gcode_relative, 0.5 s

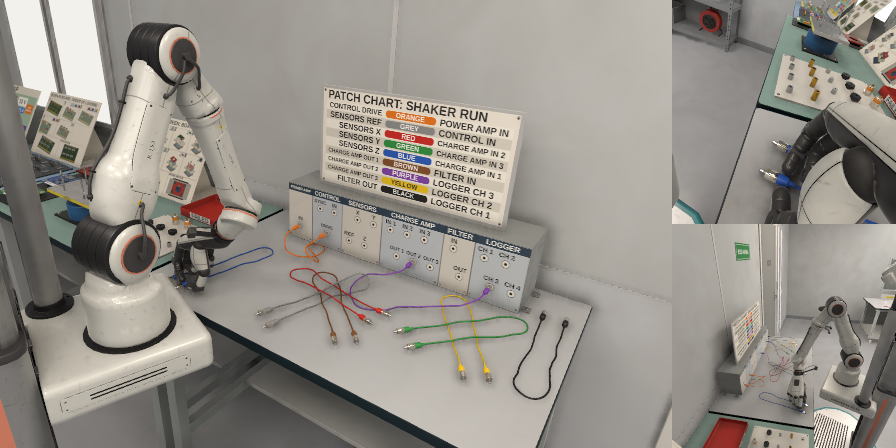R 255 262 0, -28 0 -96, -14 99 4, 7, tips 24 47 155, 25 87 157, 9 62 105, -14 58 94, -30 56 84. Base. Camera -87 -875 705, 54 74 -41, 82 -58 3

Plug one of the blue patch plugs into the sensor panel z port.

G91 G1 X-0.2 Y-0.3 Z-4.6 A0.0 B0.0 C0.0 S7.0
